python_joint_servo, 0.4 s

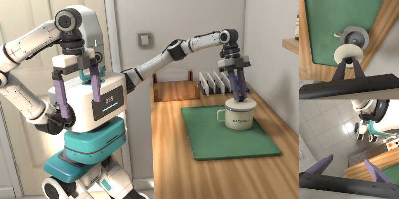R joints -1 142 37 84 -34 115 -153, 313 -310 304, 0 0 -100, 0 100 0, 128. L joints 126 37 -112 56 119 -87 -16, 618 295 164, 29 -19 -94, 56 83 0, 27. Torso joints 195. Base. Camera 992 -943 658, -52 77 -36, 84 54 -7
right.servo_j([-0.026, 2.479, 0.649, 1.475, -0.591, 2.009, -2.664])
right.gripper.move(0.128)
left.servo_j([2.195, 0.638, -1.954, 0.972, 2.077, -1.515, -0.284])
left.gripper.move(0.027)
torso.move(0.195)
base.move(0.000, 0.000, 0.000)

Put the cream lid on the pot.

right.servo_j([-0.025, 2.477, 0.648, 1.481, -0.593, 2.006, -2.662])
left.servo_j([2.220, 0.791, -1.978, 1.068, 2.049, -1.521, -0.344])
left.gripper.move(0.000)
torso.move(0.196)
